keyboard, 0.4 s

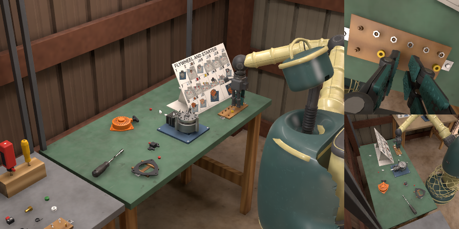R 357 1228 2244, 0 100 0, 62 0 79, 19. Base. Camera 1279, 0 50 86, 100 0 0

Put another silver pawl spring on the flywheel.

> s2 q32
